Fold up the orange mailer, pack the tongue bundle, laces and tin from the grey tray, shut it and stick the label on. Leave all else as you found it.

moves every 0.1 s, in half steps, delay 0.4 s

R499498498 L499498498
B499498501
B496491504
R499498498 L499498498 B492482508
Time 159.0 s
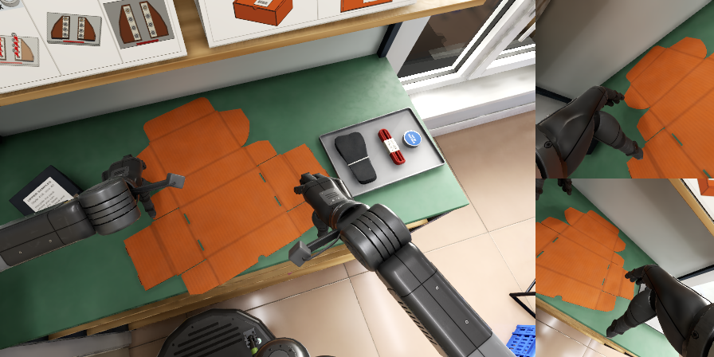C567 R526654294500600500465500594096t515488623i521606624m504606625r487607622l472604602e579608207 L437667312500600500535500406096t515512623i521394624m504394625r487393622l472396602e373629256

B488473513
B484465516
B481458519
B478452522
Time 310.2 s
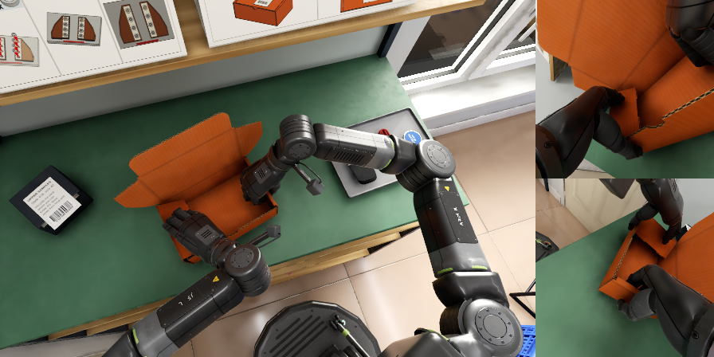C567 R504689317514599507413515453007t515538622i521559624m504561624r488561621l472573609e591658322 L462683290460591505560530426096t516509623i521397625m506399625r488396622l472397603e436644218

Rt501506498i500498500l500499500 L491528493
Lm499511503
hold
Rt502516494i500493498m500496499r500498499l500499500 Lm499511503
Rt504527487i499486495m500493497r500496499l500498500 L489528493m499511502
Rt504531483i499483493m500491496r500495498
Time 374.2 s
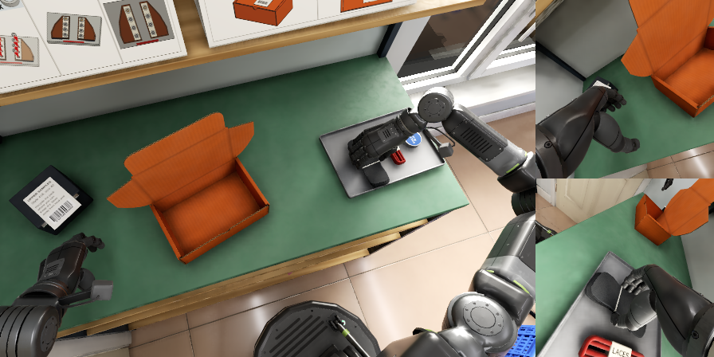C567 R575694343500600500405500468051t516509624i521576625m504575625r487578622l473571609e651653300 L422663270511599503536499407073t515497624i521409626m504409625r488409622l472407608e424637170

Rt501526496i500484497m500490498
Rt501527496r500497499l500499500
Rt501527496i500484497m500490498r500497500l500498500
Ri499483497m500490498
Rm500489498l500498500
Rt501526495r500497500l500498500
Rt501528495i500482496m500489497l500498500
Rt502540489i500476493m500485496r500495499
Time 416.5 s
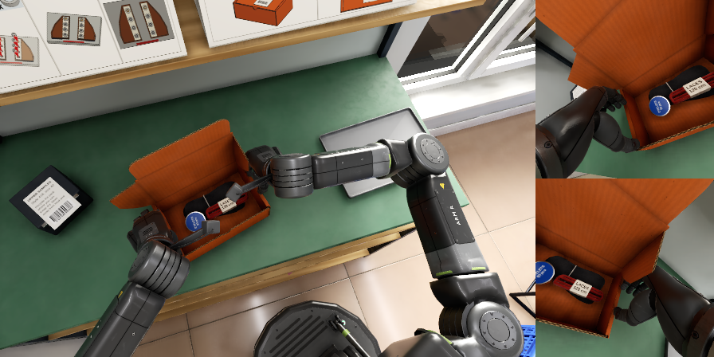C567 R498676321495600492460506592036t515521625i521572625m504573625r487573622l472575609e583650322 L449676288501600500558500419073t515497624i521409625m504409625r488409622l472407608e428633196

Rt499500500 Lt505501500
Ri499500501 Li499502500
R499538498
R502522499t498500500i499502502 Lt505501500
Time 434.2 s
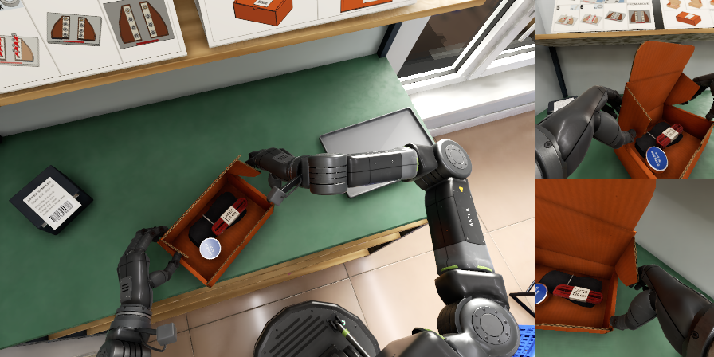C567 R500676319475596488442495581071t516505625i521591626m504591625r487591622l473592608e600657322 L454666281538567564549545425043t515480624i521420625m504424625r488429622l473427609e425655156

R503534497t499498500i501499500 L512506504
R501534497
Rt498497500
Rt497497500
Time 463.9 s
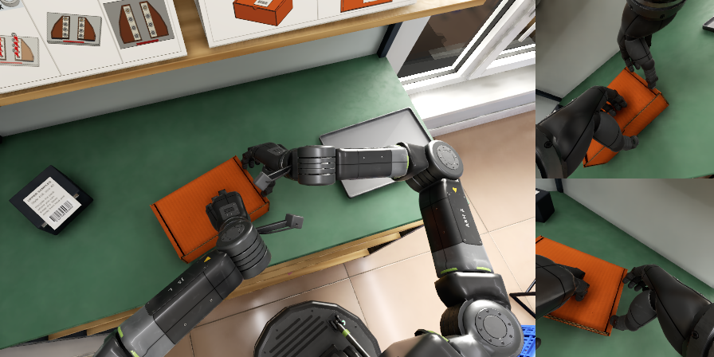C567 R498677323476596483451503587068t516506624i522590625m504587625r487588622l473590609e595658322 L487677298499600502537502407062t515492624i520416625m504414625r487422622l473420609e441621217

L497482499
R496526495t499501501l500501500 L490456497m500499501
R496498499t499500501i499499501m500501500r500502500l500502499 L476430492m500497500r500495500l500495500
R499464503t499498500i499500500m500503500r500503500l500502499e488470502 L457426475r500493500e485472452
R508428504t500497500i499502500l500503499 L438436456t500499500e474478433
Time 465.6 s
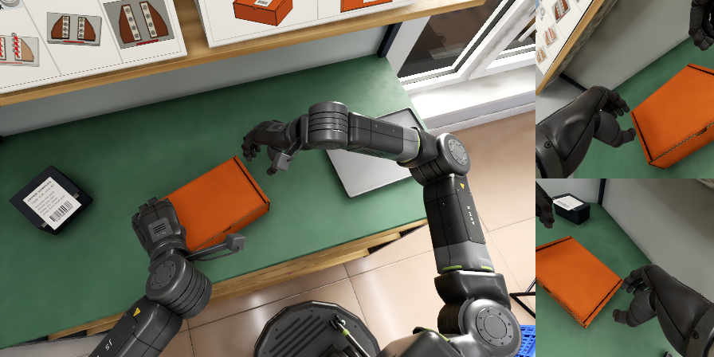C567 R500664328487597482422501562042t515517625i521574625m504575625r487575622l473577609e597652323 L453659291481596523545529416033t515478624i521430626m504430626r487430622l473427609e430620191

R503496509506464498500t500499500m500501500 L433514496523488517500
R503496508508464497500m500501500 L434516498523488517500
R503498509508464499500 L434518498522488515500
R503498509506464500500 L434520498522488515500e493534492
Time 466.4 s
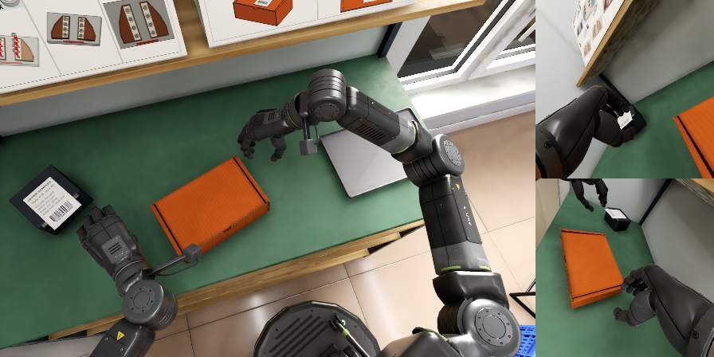C567 R502663332497599487401499515039t515520624i521574625m504574625r487575622l473577609e594653323 L423663292455577545547563439031t515476624i521430625m504430625r487430622l473427609e425633182

R505494509506464500500e476486498 L449544506523488517500e500546523
R503496509506464500500e475484496 L456552507523488517500e502548535
R505498507506472500500 L472544506517490513500
L488524502509494507500
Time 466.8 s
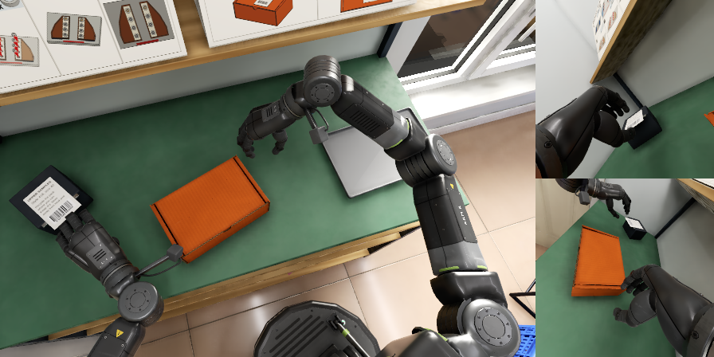C567 R502663335500600491401499488039t515520624i521574625m504574625r487575622l473577609e590652323 L409668292442563552543577454031t515476624i521430625m504430625r487430622l473427609e424641181

R502496499500496500500 L497502499503498503500
L504496499
R502498499500500500500
hold
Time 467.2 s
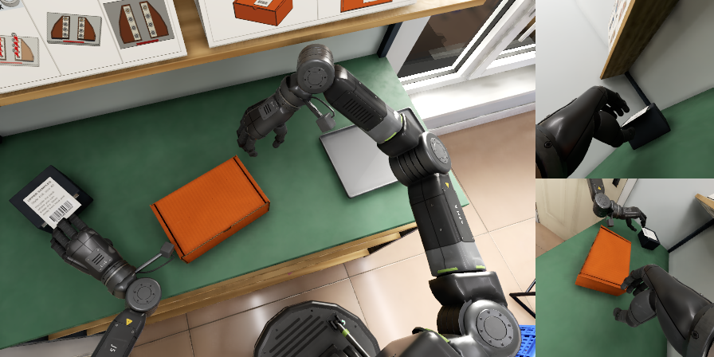C567 R503662337503600496406501465039t515520624i521574625m504574625r487575622l473577609e585650322 L400678294432549555537587469031t515476624i521430625m504430625r487430622l473427609e424651186

R502500499
L503498497
L505496496
L505496496
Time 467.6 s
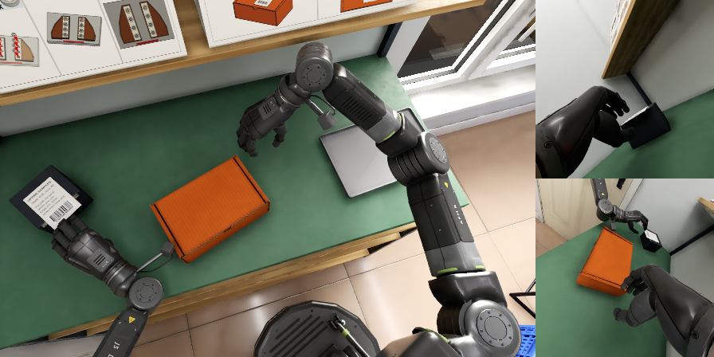C567 R503662337502600496407501463039t515520624i521574625m504574625r487575622l473577609e585650322 L399678294431547555537588471031t515476624i521430625m504430625r487430622l473427609e424652187

hold
hold
L478500516
L458500532
L455500535e506500530
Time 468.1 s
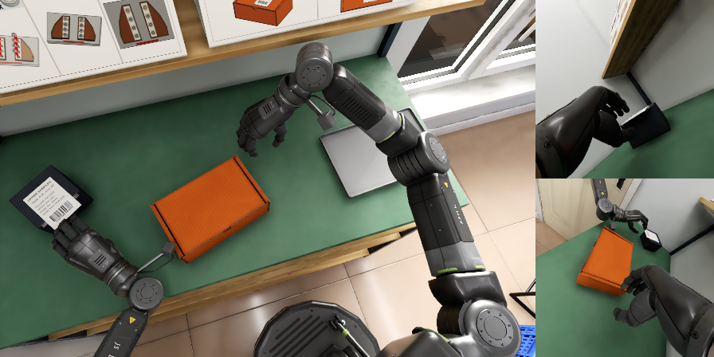C567 R503662337503600496407501463039t515520624i521574625m504574625r487575622l473577609e585650322 L400678294431547555537588471031t515476624i521430625m504430625r487430622l473427609e424652187

L467498527e505496526
L480496516
L489498506
L496496501
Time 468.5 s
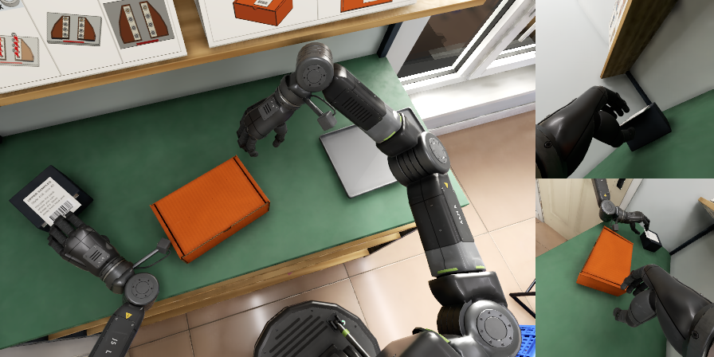C567 R503662337503600496407501463039t515520624i521574625m504574625r487575622l473577609e585650322 L396679297431547555537588471031t515476624i521430625m504430625r487430622l473427609e424652189

hold
hold
Lt500496500i500504500m500504500r500506500l500505500
L502498499
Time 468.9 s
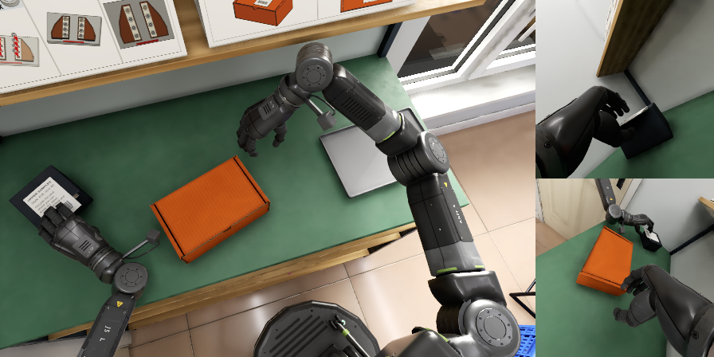C567 R503662337503600496407501463039t515520624i521574625m504574625r487575622l473577609e585650322 L390679301431547555537588471031t515476624i521430625m504430625r487430622l473427609e425652192

Lt500496500i500504500m500504500r500506500l500505500
Lt500496500i500504500m500505500r500506500l500505500
Lt500496500i500504500r500506500l500505500
Li500504500m500505500r500506500l500506500
Lt500496500i500504500m500505500r500506500l500506500
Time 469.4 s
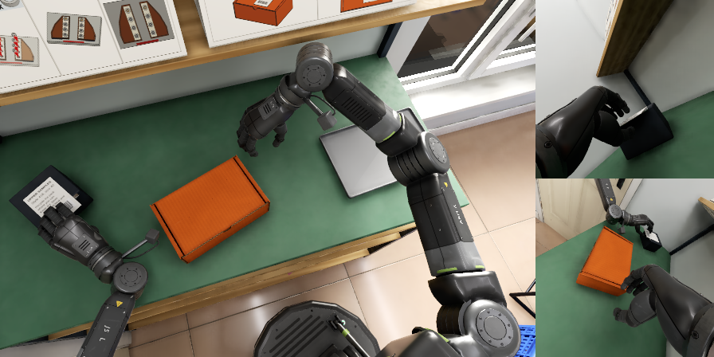C567 R503662337503600496407501463039t515520624i521574625m504574625r487575622l473577609e585650322 L390679301431547555537588471026t515474624i521433625m504432625r487434622l473431609e425652192

Lt500496500i500504500m500505500r500506500l500506500
Li500504500m500505500r500506500l500506500
Lt500496500i500504500m500505500l500506500
Lt499496500i500504500m500505500l500505500
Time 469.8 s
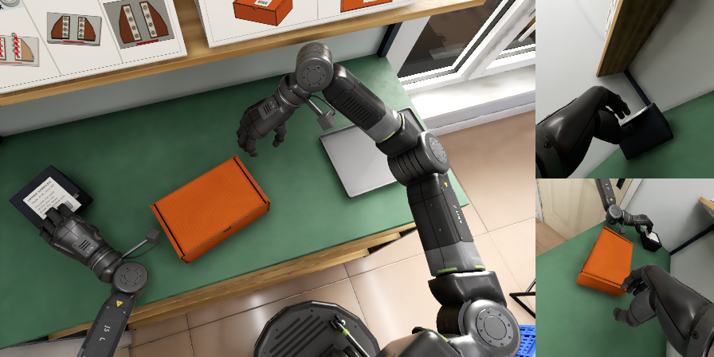C567 R503662337503600496407501463039t515520624i521574625m504574625r487575622l473577609e585650322 L390679301431547555537588471017t515469624i521438625m504437625r487441622l472437609e425652193

Lt499496500i500505500m500505500
Lt500496500i500505500m500504500
Lt500499500i500505500m500501500
Lt501496498i500501499m500501499r500503499l500502500
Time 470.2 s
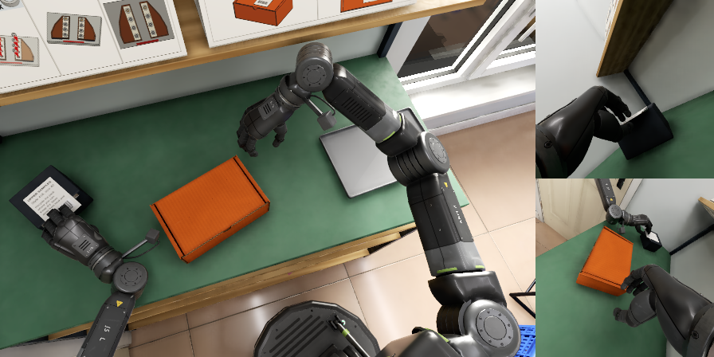C567 R503662337503600496407501463039t515520624i521574625m504574625r487575622l473577609e585650322 L390679301431547555537588471007t516465624i521442625m504444625r487448622l472444610e425652193

Lt501491497i500502498m500502498
hold
Li499503499m500503499l500502500
Lr501502499
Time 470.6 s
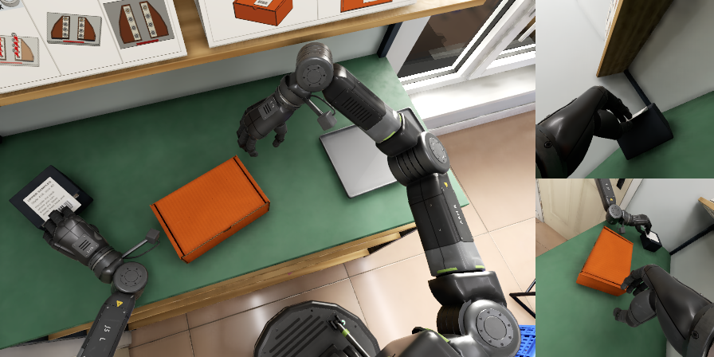C567 R503662337503600496407501463039t515520624i521574625m504574625r487575622l473577609e585650322 L390679301431547555537588471001t515463625i521447626m504447626r487448622l472447609e425652193

hold
Li500503499
L502498499
L502490499
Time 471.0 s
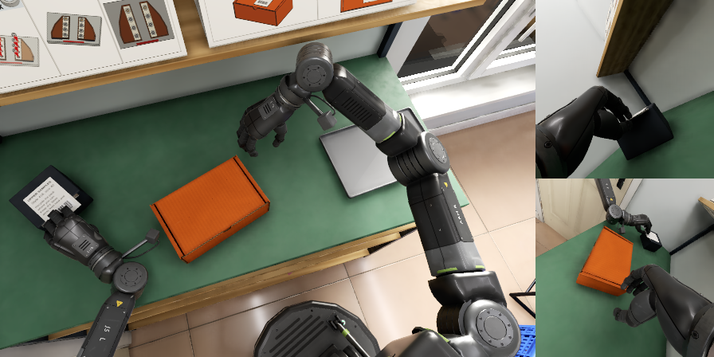C567 R503662337503600496407501463039t515520624i521574625m504574625r487575622l473577609e585650322 L390679301431547555536588471000t515461624i521447625m504447625r487449622l472449610e425652193

L502482499
L502474499
L502470499t500493498m501503498
L503460497
L501452497i500503499
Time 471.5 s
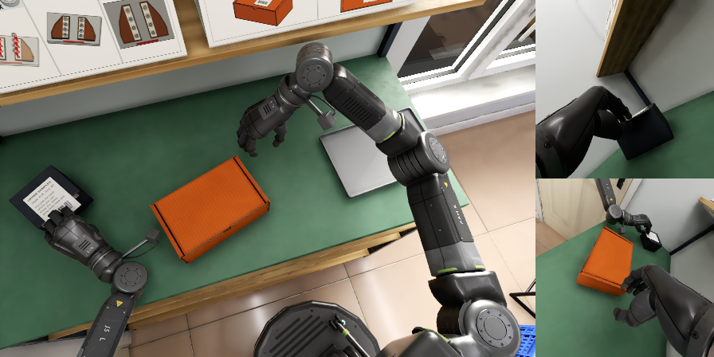C567 R503662337503600496407501463039t515520624i521574625m504574625r487575622l473577609e585650322 L390678301431547555536588471000t515461624i521447625m504447625r487449622l472450610e425652192

L501438497t500495498e500470494
L504428499m500503499e501462496
L512414498500504500500e500458487
L528414496499508498500e500462481
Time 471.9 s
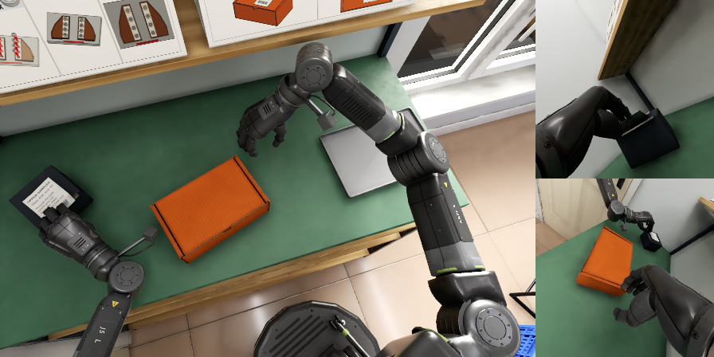C567 R503662337503600496407501463039t515520624i521574625m504574625r487575622l473577609e585650322 L390673301431547555537588471000t515459624i521447625m504448625r488451621l472450610e425650191

L557436494499510498500e501468485
L588466492498510501500
L605492492498510501500
L606498494499510498500
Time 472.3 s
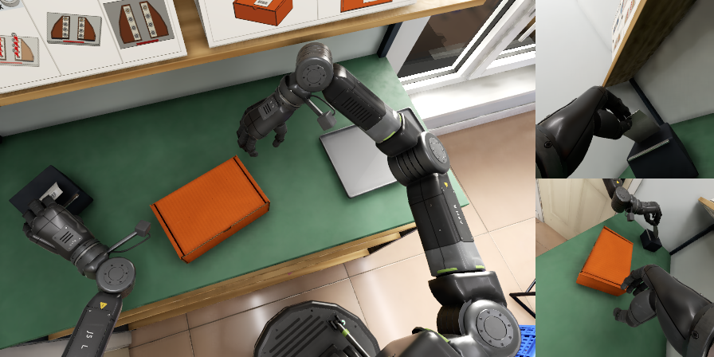C567 R503662337503600496407501463039t515520624i521574625m504574625r487575622l473577609e585650322 L391659301432547556536588470000t515459623i521447625m504448625r488451621l472450610e425642189

L606502494499510498500e504494518
L604502493499510498500e506490523
L605500492499510498500e509490531
L607502491497510499500e508496535
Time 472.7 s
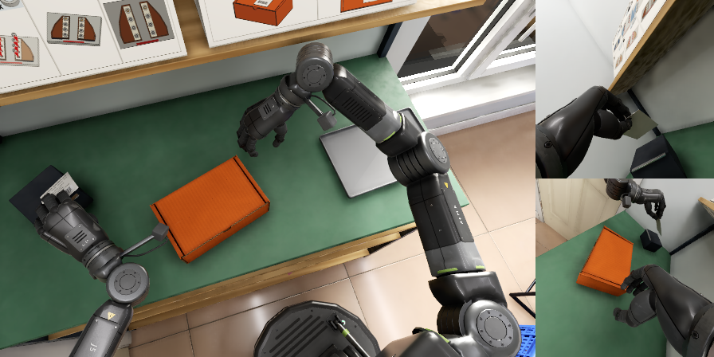C567 R503662337503600496407501463039t515520624i521574625m504574625r487575622l473577609e585650322 L407650300436548560535588467000t515460623i521447625m504449625r488451621l472450610e425638187

L605502492497510499500e510498541
L604502493497510499500e515494548
L605502496500508500500e519494559
L605504503500510500500e526494567
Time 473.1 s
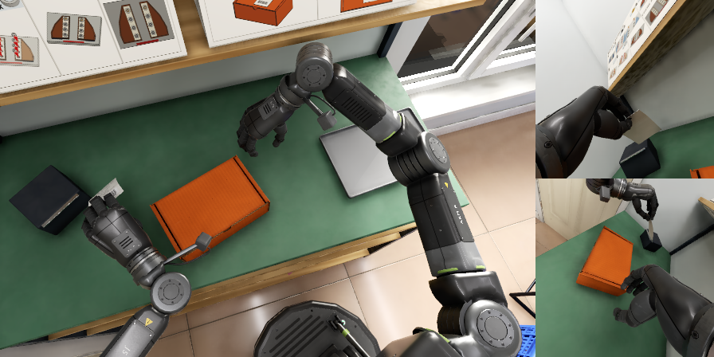C567 R503662337503600496407501463039t515520624i521574625m504574625r487575622l473577609e585650322 L429651299441549564533587464000t515460623i521447625m504449625r488451621l472450610e426637191

L602510517497510499500
L598512531497510499500
L592518544499510498500e546512586
L581518548499508498500e547510577
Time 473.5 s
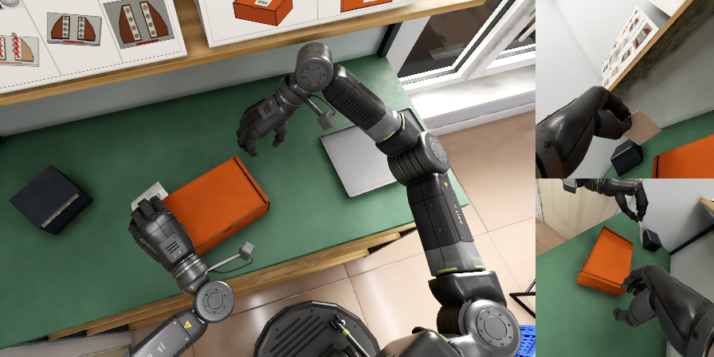C567 R503662337503600496407501463039t515520624i521574625m504574625r487575622l473577609e585650322 L450652298445550567531587461000t515460623i521447625m504449625r488451621l472450610e429635201

L549510531500506500500e531506546
L520502510
hold
hold
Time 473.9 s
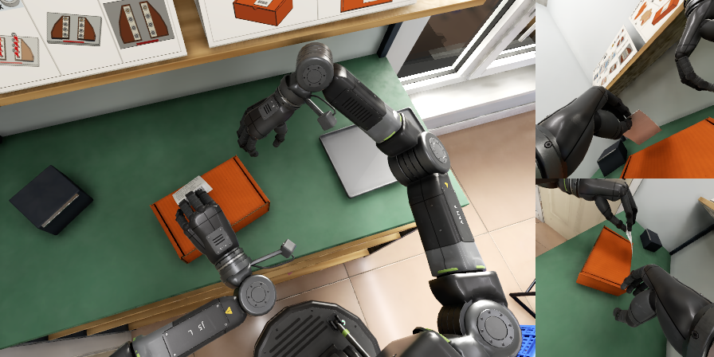C567 R503662337503600496407501463039t515520624i521574625m504574625r487575622l473577609e585650322 L471655304451551570529586458000t515460623i521447625m504449625r488451621l472450610e436637217

hold
hold
hold
L499496496
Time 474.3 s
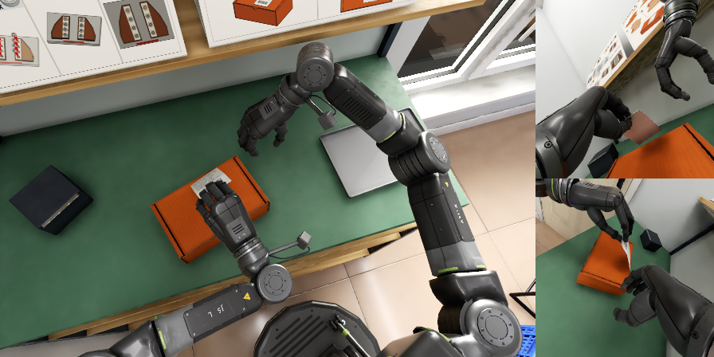C567 R503662337502600496407501463039t515520624i521574625m504574625r487575622l473577609e585650322 L478656308453551572528586457000t515460623i521447625m504449625r488451621l472450610e441637223

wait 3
R474500482503500501500 L499514492497500499500
R447502464 L502530487497500497500t499495499i499504498
R431504455503500503500 L506540481494500494500
R433506456503500503500 L512540479491500493500e502518506
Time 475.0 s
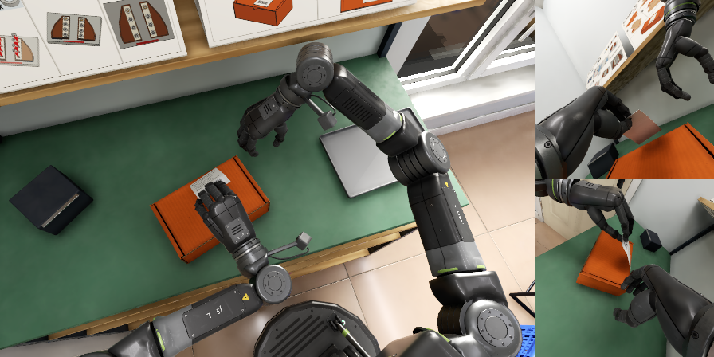C567 R503662337502600496407501463039t515520624i521574625m504574625r487575622l473577609e585650322 L477656308453551572528586457000t515460623i521447625m504449625r488451621l472450610e440637223

R438510456504500505500 L515542478488500491500e502516506
R441516455 L514542480487500492500e502518506
R446526456503500503500 L510540481489500493500e501520504
R454534459503502503500 L509532484492500494500
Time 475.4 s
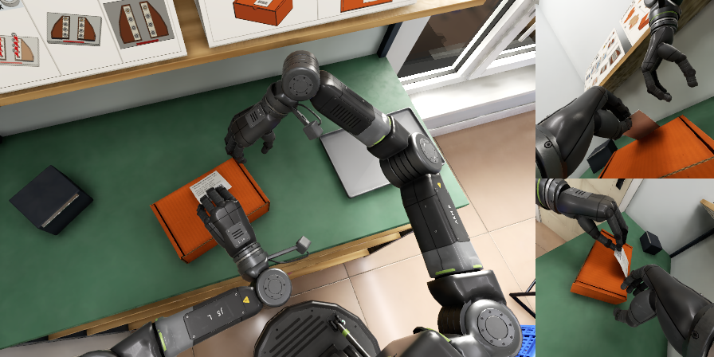C567 R494663332502600498407501463039t515520624i521574625m504574625r487575622l473577609e579650321 L478662306454554570530584455000t515460624i521447625m504448625r488451621l472450610e440641223

R473542473503502503500 L505518490
R491550486
R501546497
R502536499 L502498499
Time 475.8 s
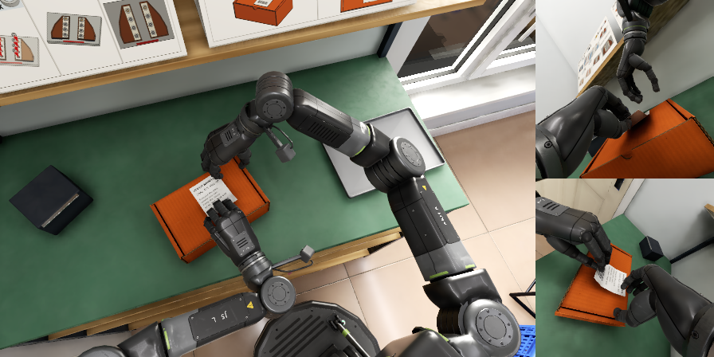C567 R482667323499600500407499463039t515520624i521574625m504574625r487575622l473577609e571652319 L481671302457562565534578448000t515460624i520447625m504448625r488451621l472450610e440644224

R502522499
R502522499
hold
hold
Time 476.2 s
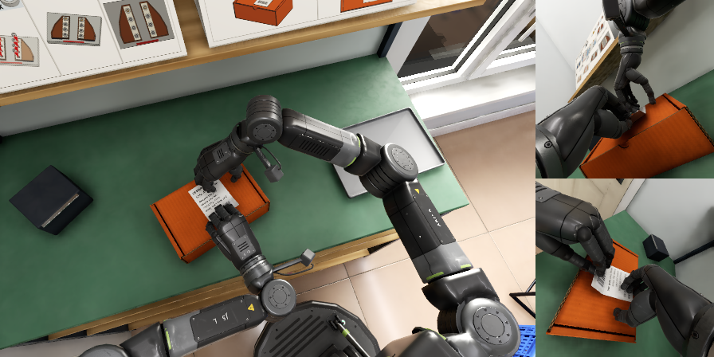C567 R478676320498600501407498464039t515520624i521573625m504574625r487575622l473577609e571658319 L481674301458564564535577446000t515460624i520448624m504448625r488451621l472450610e440645224

Rm500501501
Ri500501501 Lt500497499i500502500m500502499
Lt501500500i500499500m500501500
Rt501500501 Lt500501500m500499500r500499500l500499500
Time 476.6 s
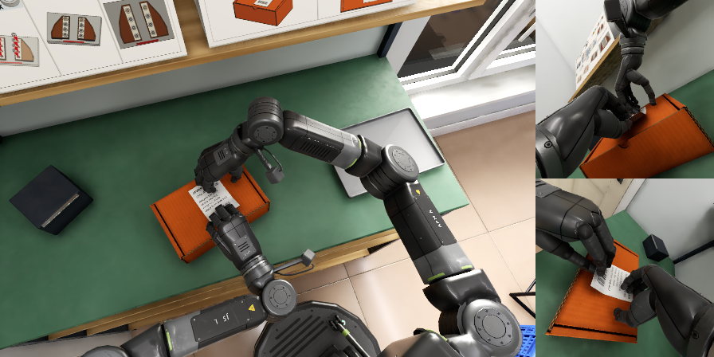C567 R478676320498600501407498464039t515520624i521574625m504574625r487575622l473577609e571658319 L481674301458564564535577447000t515460624i520448624m504448625r488451621l472450610e440645224

Rt501500501m500502501 Lt500502500i500498500m500498500r500498500l500498500
Ri500502500 Lt500502500i500497500m500497500r500497500l500497500
Lt500503500i500496500m500496500r500496500l500496500
Ri500502500 Lt500506500i500495500m500493500r500492500l502495499
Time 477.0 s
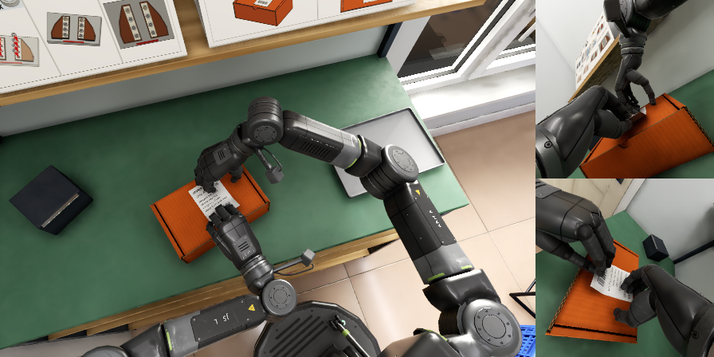C567 R478676320497600501407498464039t515519624i521573625m504573625r487575622l473577609e571658319 L481674301458564564535577446000t515461624i520448625m504448625r488451621l472450610e440646224

Rm500502500 Lt500506500i500495501m500494500r500491500l500491500
Lt500505500r500492501l500494500
Lt500503499m500498500l499493500
L502496495t500504499i501497500m500497500r500496501l500494500
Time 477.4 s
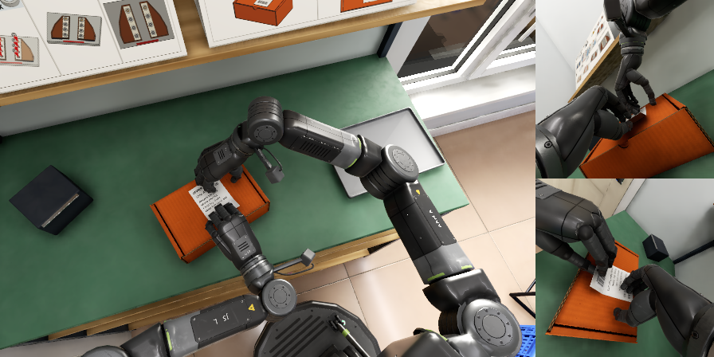C567 R478676320497600501407498464038t515520624i521574625m504574625r487575622l473577609e571658319 L481674301458564564535577446003t515463624i520445624m504445625r488448621l472448609e440646224

Rt501499501 L504492492
L507488489t500505500i500496500m500496500r500497500l500495500
Rt500499501 L509488488i500497500
Ri500502500 L509488488t499504500i500497500m500497500r500497500l500497500
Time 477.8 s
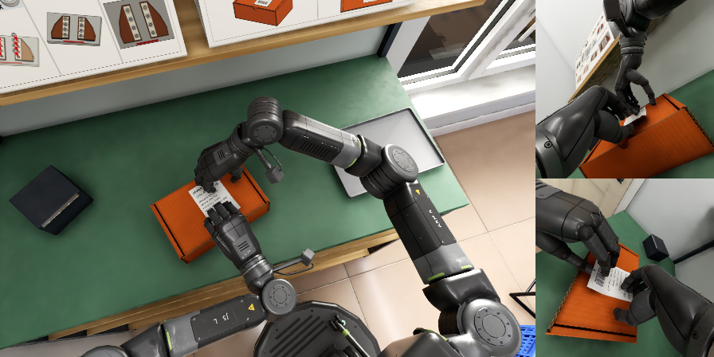C567 R478676320498600501407498464039t515520624i521574625m504574625r487575622l473577609e570658319 L481674301458564564535577447014t515470624i520440625m504440625r488439622l473440609e440646224

Rt499499500 L509490488r500498500
L507492489t499503500i500498500m500498500r500498500l500498500
Rt499498500m500500501 L506496492t499502500
L506496492i500498500r500499500
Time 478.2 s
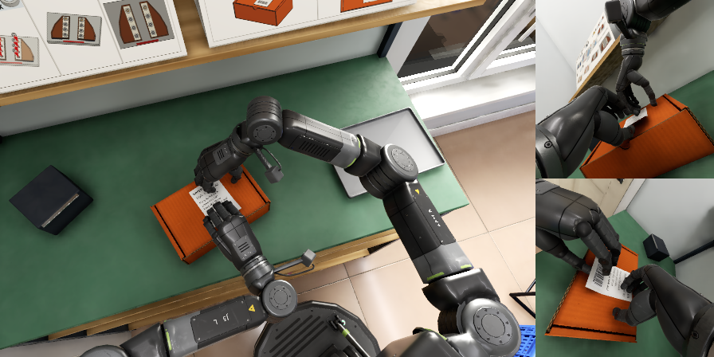C567 R478676320498600501407499464040t516520625i521574625m504575625r487575622l473577609e570658319 L482673300458564564535577447022t516474624i521436625m504436625r488436622l473433609e440645224

Rt499499500i499500501m500500501 L506496492t499499500r500499500
L504496492t500498500
L506496492
Rt499500500 L504496494
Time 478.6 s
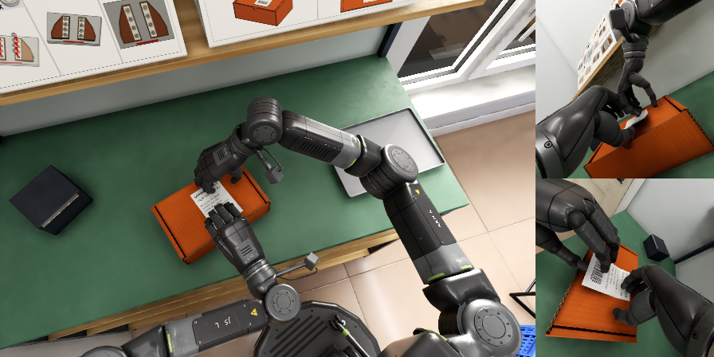C567 R478676319498600501407499464040t516519625i521575625m504575625r487575622l473577609e570658319 L483672298458564564535577447027t515476624i521434625m504433625r488433622l473431609e440645224

Lt500499500
Rt498500500
Ri500500499
hold
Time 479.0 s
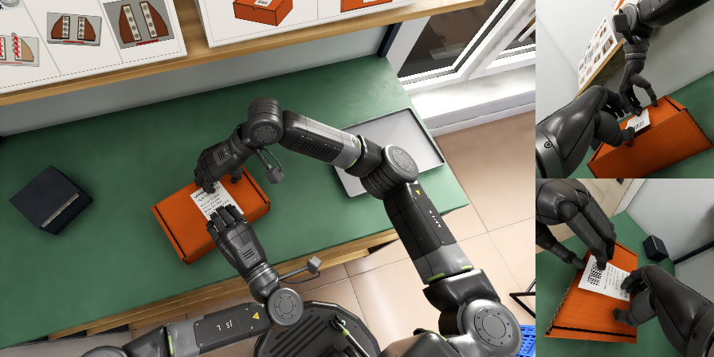C567 R478676319497600501407498464040t516519624i521575626m504574625r487575622l473577609e571658319 L484671296458564564535577447027t515475624i521433625m504433625r488432622l473431609e441645224

Ri500499499
hold
Rt498501500 L500500500
L501500502
hold
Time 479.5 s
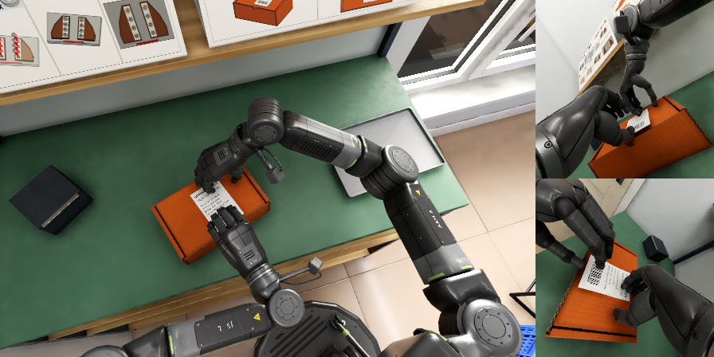C567 R478676319497600501407498464040t516519624i521575625m504574625r487575622l473577609e571658319 L484671296458564564535577447026t515474624i521433625m504433625r488432622l473431609e441645224

Ri500500501
Rt497501501 L500500500
hold
L499498498497500499500
Rm500499500 L506492492492500494500e499488498
L510484486483500489500e499482496
Rt497501500 L511472483478500485500e497478492
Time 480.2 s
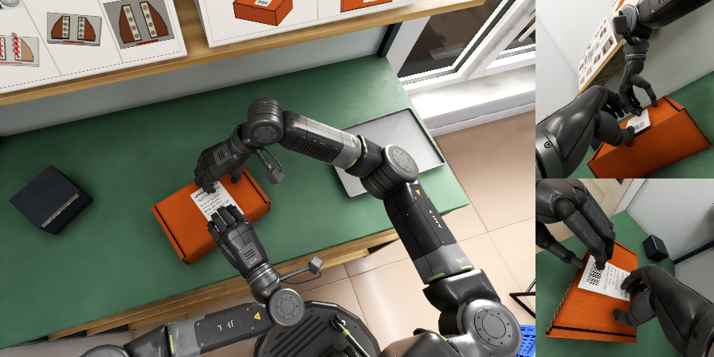C567 R478676319497600501407498464040t516519624i521574625m504574625r487575622l473577609e571658319 L484671296458564564535577447026t515474624i521432625m504433625r488432622l473431609e441645225

R503520501 L505462483475500483500t500503500i500497500m500496500r500496500l500496500e493472486
R502506499 L485450476478504487500t500509500i500491500m500490500r500491500l500490500e475468460
R505490496i500501500 L460446465484508491500t500514500i500486500m500485500r500488500l500485500
R508480487t497500499i500500499 L439454454489508493500t500515500i500485500m500485500r500487500l500485500
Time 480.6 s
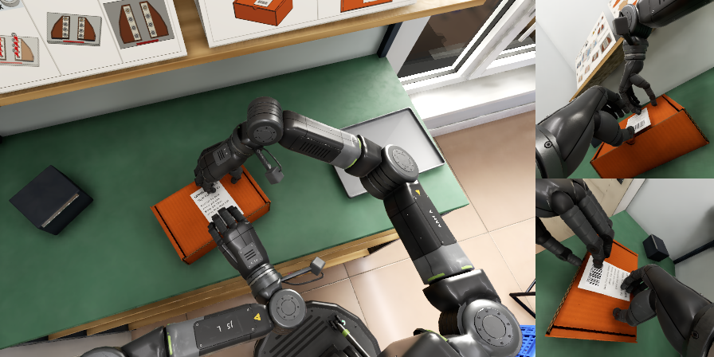C567 R478676319498600501407498464040t515519625i521574626m504575626r487575622l473577609e571658319 L485670295460569560538572442026t515474624i521432625m504433625r488432622l473431609e441643224

R517476475t500500499e517488505 L432466446490510495500r500489500
R524490462t502499500 L428478441490510495500
R528506458 L426484442490510495500
R520522472i500500501 L425492444489510493500e474510367
